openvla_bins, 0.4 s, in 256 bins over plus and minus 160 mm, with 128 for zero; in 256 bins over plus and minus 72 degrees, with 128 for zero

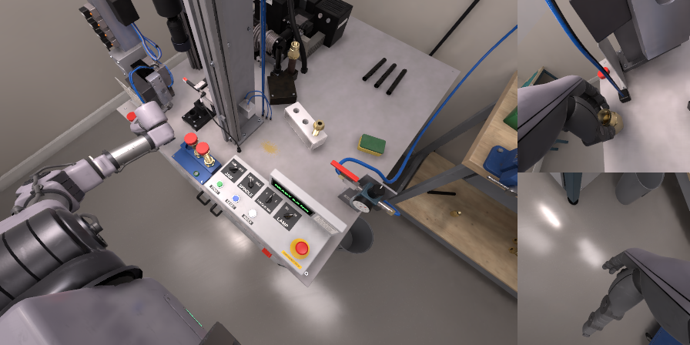R 221 796 808, -28 86 43, 51 -24 83, 96, tips 15 -12 123, 26 106 124, 5 106 125, -16 106 122, -40 102 103. L -424 -161 867, 0 37 93, 90 41 -16, 29, tips 15 -23 124, 22 -68 125, 5 -65 125, -11 -41 63, -27 -38 57. Base. Head 40 68. Camera 1635, 0 -37 -93

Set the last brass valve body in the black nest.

128 128 128 128 128 128 255 128 128 128 128 128 128 128 128 128 128 128 128 128 128 128 128 124 117 128 128 128 33 129 127 128 128 129 128 128 129 128 128 128 128 128 128 127 128 128 128 128 128
